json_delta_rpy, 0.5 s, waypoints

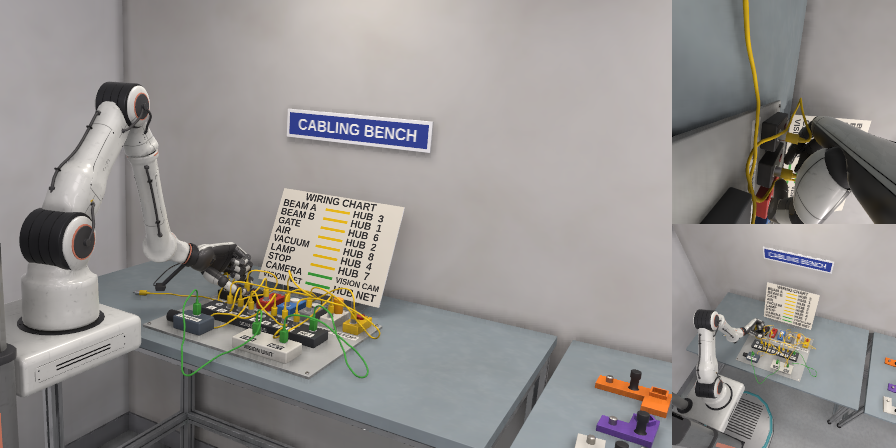R 656 -46 49, 31 -80 -51, 94 34 3, 15, tips 24 42 155, 24 94 157, 9 61 105, -14 57 94, -30 55 84. Base. Camera -796 -1127 671, 85 48 -22, 50 -87 6

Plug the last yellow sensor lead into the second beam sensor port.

{"arm": {"position": {"x": -5.4, "y": 14.5, "z": 19.2}, "rotation": {"roll": -0.2, "pitch": 0.0, "yaw": 0.0}, "grip": 0.10, "thumb": {"thumb_x": 0.1, "thumb_y": -0.5, "thumb_z": 0.0}, "index": {"index_x": 0.3, "index_y": -3.6, "index_z": -0.7}, "middle": {"middle_x": 0.0, "middle_y": 0.1, "middle_z": 0.2}, "ring": {"ring_x": -0.1, "ring_y": 0.0, "ring_z": -0.6}, "little": {"little_x": 0.4, "little_y": 0.1, "little_z": -0.1}}, "base": {"forward": -0.1, "left": -0.1, "turn_left": 0.0}}
